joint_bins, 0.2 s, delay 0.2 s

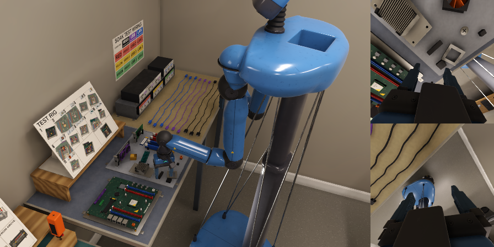R joints 35 0 114 0 -113 -18, 360 -411 96, 0 0 -100, -29 -96 0, 94. L joints 22 -13 119 0 -106 -62, 329 317 55, 0 0 -100, -64 -77 0, 61. Torso joints 831. Base. Camera -344 1247 1178, 42 -70 -58, -83 -55 5

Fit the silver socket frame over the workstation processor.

128 128 128 128 128 128 255 112 124 129 128 131 126 166 128 128 128 128
